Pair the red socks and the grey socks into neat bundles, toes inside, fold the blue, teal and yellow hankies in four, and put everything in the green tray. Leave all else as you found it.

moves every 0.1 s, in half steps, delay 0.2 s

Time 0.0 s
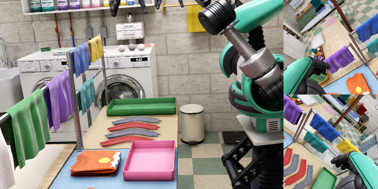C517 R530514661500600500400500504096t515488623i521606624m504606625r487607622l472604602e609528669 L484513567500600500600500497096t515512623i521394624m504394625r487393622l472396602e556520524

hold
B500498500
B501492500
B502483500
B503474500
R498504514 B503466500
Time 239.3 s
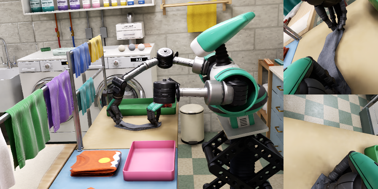C517 R450660667526594478428534561000t513540626i517552626m503550626r487547622l472549609e523588713 L501662656500600500597500524000t515461625i522448626m503451625r488453621l472451610e513598579

R498500501t504526489m502492496r500501500
R497500503t503516494i503491497m502499498r500506500l499505501
R495500504t502498498i503505500m501511500r500513500l498511501
R497498503t501486499i503516500m501515500r500516500l499518500
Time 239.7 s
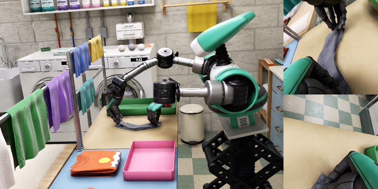C517 R450660667526594478428534561000t514540626i518552626m503550626r487548622l472550609e523588713 L501662656500600500597500524000t515461625i521448626m503451625r488453621l472451610e513598579

R497498503t500483499i501514499m500514499r500518500l501518499
R497498503t500486500i501514499m500511499r500510500l501511499
R497498503t500495500i500506500m500506500r500506500l501505500
Ri500502500
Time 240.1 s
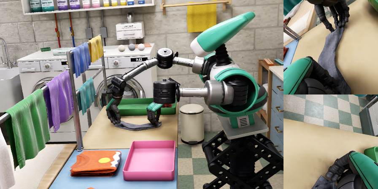C517 R449660668526594478428534561027t515525624i521567625m504567625r487568622l472571609e523588713 L501662656500600500597500524000t515461625i522448626m503451625r488453621l472451610e513598579

R500498503
R500496503
R500488503e504490502
R501480502e503484500 Le500492503
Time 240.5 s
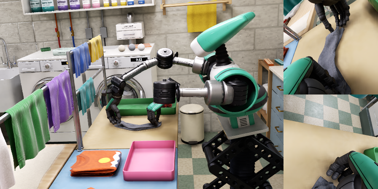C517 R449660668526594478428534561031t515524624i521570625m504570626r487570622l472572610e523588713 L501662656500600500597500524000t515461625i522448626m503451625r488453621l472451610e513598579

R501472502
R500466503
R501464504
R503466507501496502500
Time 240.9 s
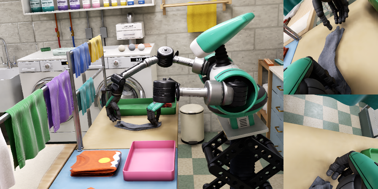C517 R449655669526594478428534561031t515524624i521570625m504570626r487570622l472572610e524585713 L501662656500600500597500524000t515461625i521448626m503451625r488453621l472451610e513597579

R505466516504490505500
R507464525503484507500
R512460534506478511500
R515458542507472512500
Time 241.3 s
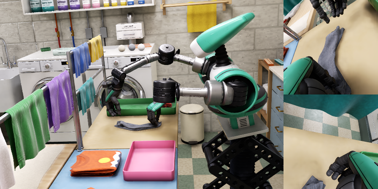C517 R450648672525595481423531556031t515524624i521570625m504570626r487570622l472572610e526582717 L501662656500600500597500524000t515461625i522448626m503451625r488453621l472451610e513597579

R520458548508468514500e543474553
R522460549508468514500
R522458549506470513500
R522460549504470512500
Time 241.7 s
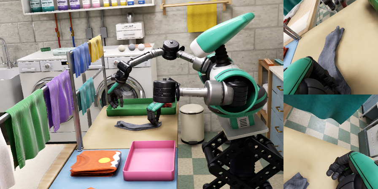C517 R453639682518598492411520540031t515524624i521570625m504570626r487570622l472572610e535577728 L501662656500600500597500524000t515461625i522448626m503451625r488453621l472451610e513597579

R524460550503472513500
R526460548503474513500
R529460549502476512500
R532462549500476510500
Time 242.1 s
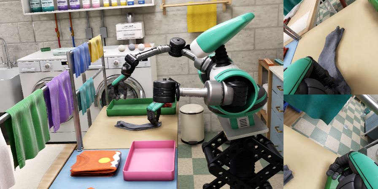C517 R457631692509600497403510522031t515524624i521570625m504570626r487570622l472572610e546578740 L501662656500600500597500524000t515461625i522448626m503451625r488453621l472451610e513597579

R536462551500476510500e568516550
R538462554500476513500
R542462556500478513500
R544462557500478513500
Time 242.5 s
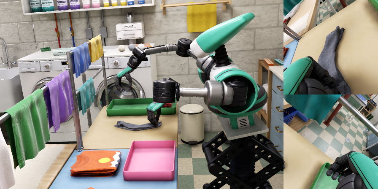C517 R464623703501600499400501505031t515524624i521570625m504570626r487570622l472572610e559582750 L501662656500600500597500524000t515461625i522448626m503451625r488453621l472451610e513597579

R545462559502476512500
R542464556500478510500
R528478534499486506500
R510490512
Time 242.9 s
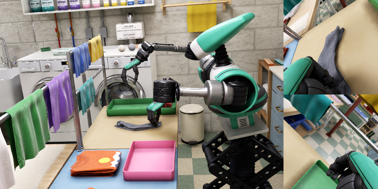C517 R473616716492600499401492488031t515524624i521570625m504570626r487570622l472572610e573591758 L501662656500600500597500524000t515461625i522448626m503451625r488453621l472451610e513597579

hold
hold
hold
L500492500
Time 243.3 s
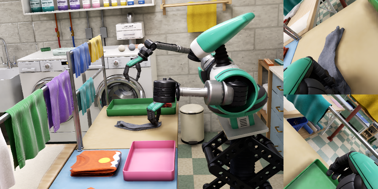C517 R474615717491600499401491486031t515524624i521570625m504570626r487570622l472572610e575592758 L501662656500600500597500524000t515461625i522448626m503451625r488453621l472451610e513597579

L497486500
L493480498500502497500
L492480499
L489478499500502497500
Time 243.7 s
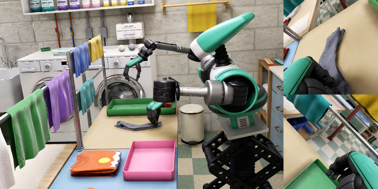C517 R474615717492600499401491486031t515524624i521570625m504570626r487570622l472572610e575592758 L500659656501600500597499523000t515461625i522448626m503451625r488453621l472451610e513596579

L489476499500504497500
L483474498501506494500
L480476498502506493500
L475478497502506490500
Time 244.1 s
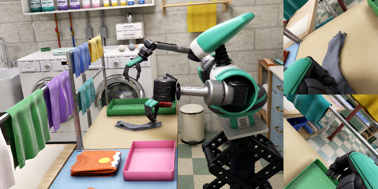C517 R474615717492600499401492486031t515524624i521570625m504570626r487570622l472572610e575592758 L498655656503600500598497521000t515461625i522448626m503451625r488453621l472451610e513595577

L475482497502506490500
L473486498501508489500
L470488498501510489500
L469492497503512488500
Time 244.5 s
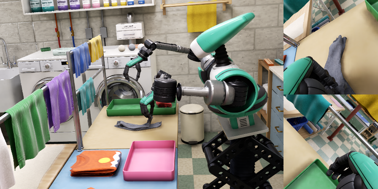C517 R474615717492600499401492486031t515524624i521570625m504570626r487570622l472572610e575592758 L492651656510599502598489516000t515461625i521448626m503451625r488453621l472451610e513594573

L468496498503512488500
L468502498502510486500
L470508498502510486500e500502497
L470512498500510487500e500504497
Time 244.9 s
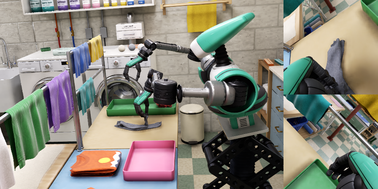C517 R474615717492600499401492486031t515524624i521570625m504570626r487570622l472572610e575592758 L486650655520598501598480508000t515461625i522448626m503451625r488453621l472451610e513596571

L472514497501510489500
L476518499501510489500
L476520499501510492500
L480522501499510493500
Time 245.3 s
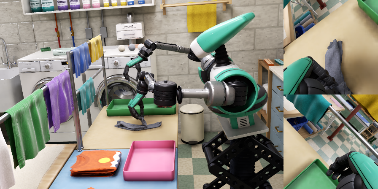C517 R474615717492600499401492486031t515524624i521570625m504570626r487570622l472572610e575592758 L481653655529596500596471501000t515461625i522448626m503451625r488453621l472451610e513598571

L484522500499508493500
L487520500499506493500
L489518499499504493500
L492518499501502494500
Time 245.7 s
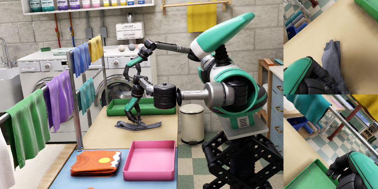C517 R474615717492600499401492486031t515524624i521570625m504570626r487570622l472572610e575592758 L477658654535594498593465495000t515461625i522448626m503451625r488453621l472451610e513601573

L494516499500502497500
L497510500
hold
L500498500500500500500
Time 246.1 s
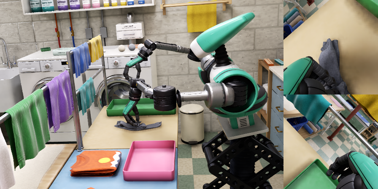C517 R474615717492600499401492486031t515524624i521570625m504570626r487570622l472572610e575592758 L476661654537593497593463493000t515461625i522448626m503451625r488453621l472451610e513603574

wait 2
Lt502485494i499507497m501498499r499494501l499494501
Lt501503498i500491500m501486500r499482502l498484501
Lt500516499i499482500m501478501r500479501l500476500
Lt500520500i499481499m500482500r501486499l501483499
Lt500515501m500490500r501491499l501492499
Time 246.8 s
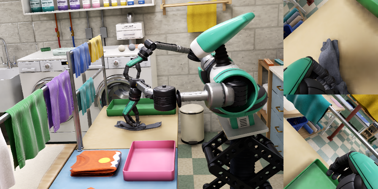C517 R474615717492600499401492486031t515524624i521570625m504570626r487570622l472572610e575592758 L476661654537593497593463493003t515461624i521444626m504442625r487441623l470440611e513603574

Lt500505500i500495499r500495499l501496499
hold
hold
L500498500r500499500
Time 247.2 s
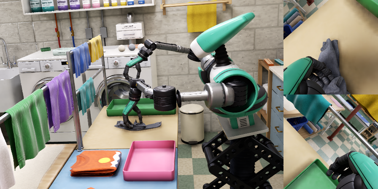C517 R474615717492600499401492486031t515524624i521570625m504570626r487570622l472572610e575592758 L476661654537593497593463493036t515479624i521428625m504428625r487429622l472426609e513603574

hold
L500496500
L500494500
L500492500
L502490499
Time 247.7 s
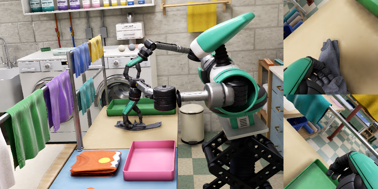C517 R474615717492600499401492486031t515524624i521570625m504570626r487570622l472572610e575592758 L476660654537593497593463493036t515478624i521428625m504428625r487427621l472425609e513603574

L502488499
L500484500
L500480500
L503474500501498504500
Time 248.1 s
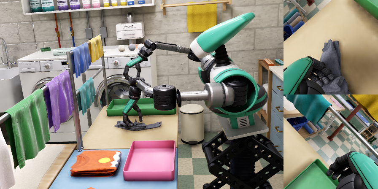C517 R474615717492600499401492486031t515524624i521570625m504570626r487570622l472572610e575592758 L476658654537593497593463494036t515478624i521427625m504428625r487427621l472425609e513602574

L508470501500496510500
L513468500501494514500
L517472499500492516500e502474490
L517478499500492516500
